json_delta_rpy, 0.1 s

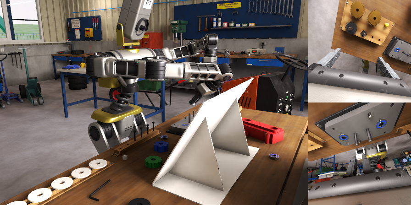R 379 64 117, -70 5 -71, -8 -100 1, 17. L 330 329 186, 0 0 -100, 18 -98 0, 110. Base. Camera 945 -956 412, -60 76 -25, 79 61 -2

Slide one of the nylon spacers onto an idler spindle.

{"right": {"position": {"x": 2.7, "y": -1.9, "z": -2.3}, "rotation": {"roll": 0.1, "pitch": -1.2, "yaw": 0.0}, "grip": 0.00}}
